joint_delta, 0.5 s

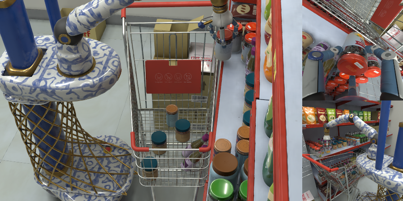R joints -1 50 34 68 -32 61 -56, 644 202 504, 16 3 -99, -5 100 3, 63, tips 0 -38 146, 35 21 146, -36 19 146. Torso joints 579. Base. Camera 669 -1261 1593, -17 69 -70, 98 19 -5

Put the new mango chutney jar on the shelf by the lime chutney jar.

R455597520359473536352485t500527490i465482485m535480484 B500500500
